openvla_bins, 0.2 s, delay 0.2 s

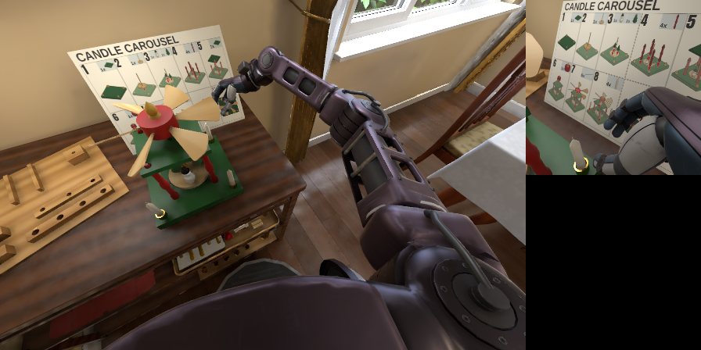R -134 -204 548, -50 78 38, -68 -62 40, 28, tips 12 19 104, 20 60 106, 5 59 105, -8 34 55, -18 33 50. Base. Camera 482, 0 -54 -84

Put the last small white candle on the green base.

139 116 120 128 128 128 89 128 128 128 128 128 128 128 128 128 128 128 128 128 128 128 128 128 128
